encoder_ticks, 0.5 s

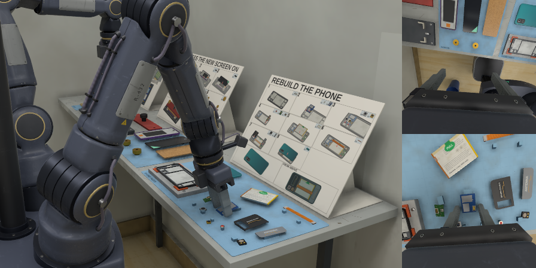R joints -22 27 -10 123 -48 30 60, 416 -157 15, 24 -7 -97, -11 -99 4, 44. L joints -5 -3 -11 96 -21 85 -5, 355 345 241, 0 0 -100, 0 -100 0, 110. Torso joints 507. Base. Camera -146 -949 515, 51 80 -31, 85 -53 0
1798,2358,1936,3449,1502,2385,2725,44,1990,2017,1917,3139,1814,3013,1993,110,507,0,0,2048

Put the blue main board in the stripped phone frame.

1798,2358,1938,3446,1504,2388,2723,31,1990,2018,1917,3138,1814,3013,1993,110,507,0,0,2048
